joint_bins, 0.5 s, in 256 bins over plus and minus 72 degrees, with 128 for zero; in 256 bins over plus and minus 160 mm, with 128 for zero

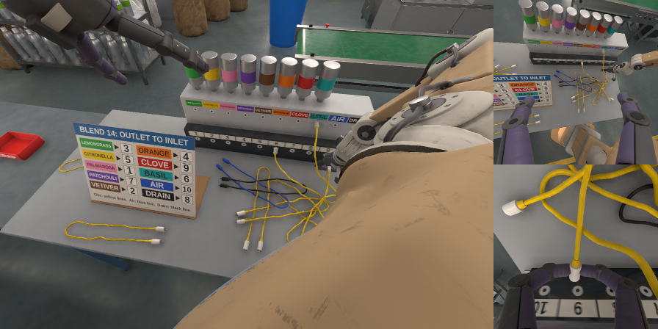R joints 40 90 -104 101 -16 -27 60, 173 -618 60, 18 -28 -94, 85 53 0, 9, tips 0 -14 129, 0 12 129. L joints 138 -10 -105 71 -35 41 -120, 365 -166 555, 11 -57 -81, -83 -51 25, 126, tips 0 75 146, 0 -74 147. Torso joints 664. Base. Head -45 52. Camera 67 -57 706, 43 -43 -79, -71 -71 0

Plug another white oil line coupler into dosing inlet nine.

129 122 130 112 126 140 122 0 128 125 130 128 132 133 128 128 128 129 128 128 128 255 128 128 128 128 128 128 128 128 128 128 128 128
